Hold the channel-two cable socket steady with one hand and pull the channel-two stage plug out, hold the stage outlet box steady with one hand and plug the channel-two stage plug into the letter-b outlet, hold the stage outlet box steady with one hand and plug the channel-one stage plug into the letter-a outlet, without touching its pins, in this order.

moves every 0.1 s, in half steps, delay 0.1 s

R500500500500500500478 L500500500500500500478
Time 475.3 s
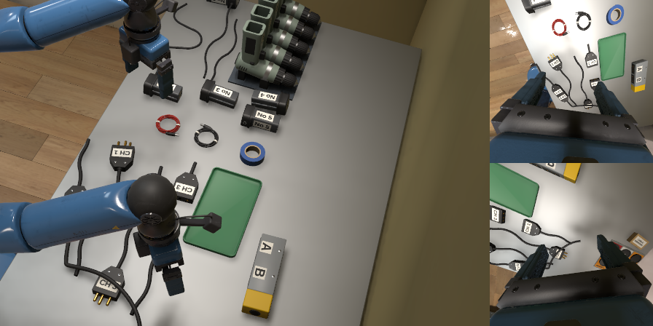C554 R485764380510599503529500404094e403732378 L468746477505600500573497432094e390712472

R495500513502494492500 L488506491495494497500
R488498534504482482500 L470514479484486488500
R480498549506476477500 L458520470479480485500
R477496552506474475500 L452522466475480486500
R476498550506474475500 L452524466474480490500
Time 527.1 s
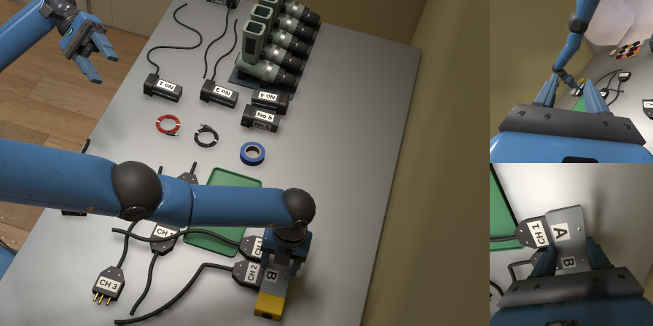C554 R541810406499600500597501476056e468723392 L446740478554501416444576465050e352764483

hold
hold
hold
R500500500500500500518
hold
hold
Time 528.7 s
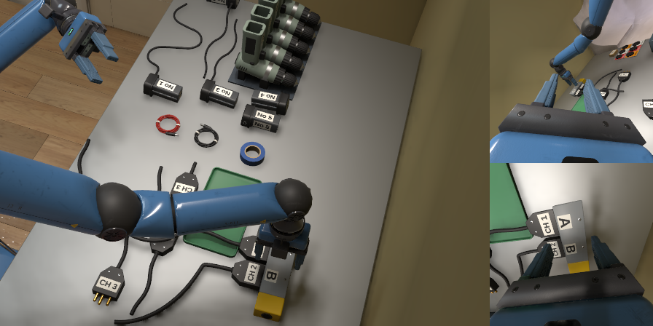C554 R538798404503600501597497475074e457738389 L446740478554501416445576465050e352764483

R443460464500500502500
R435458460498498510500
R457474471
R486492490499500504500
R498500500
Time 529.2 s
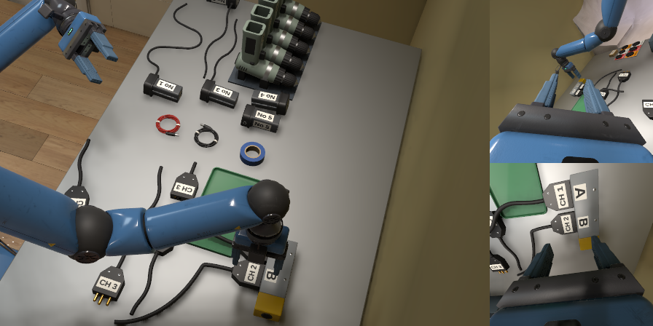C554 R527790396500600500597500476074e449746386 L445740478554501416445576465050e352764483

hold
hold
hold
hold
hold
hold
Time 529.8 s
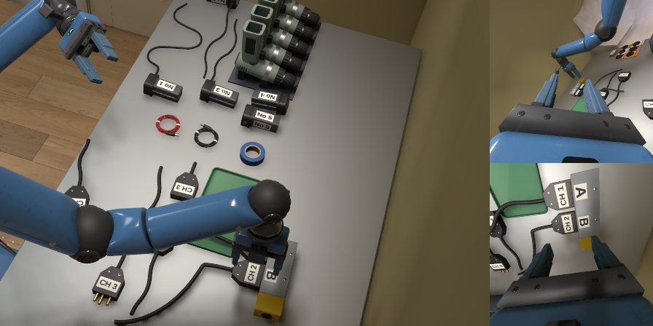C554 R527790396500600500597500476074e449746386 L445740478554501416445576465050e352764483

hold
hold
hold
hold
hold
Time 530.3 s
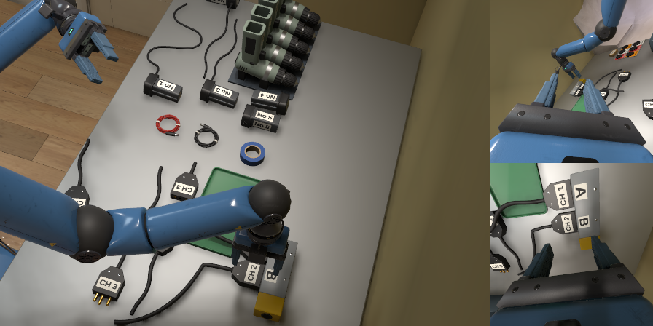C554 R527790396500600500597500476074e449746386 L446740478554501416445576465050e352764483

hold
hold
hold
hold
hold
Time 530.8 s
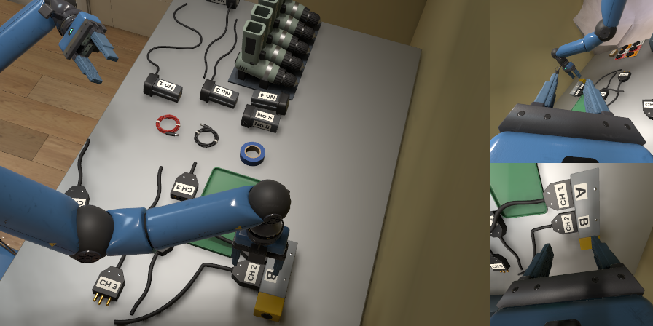C554 R527790396500600500597500476074e449746386 L445740478554501416445576465050e352764483

done
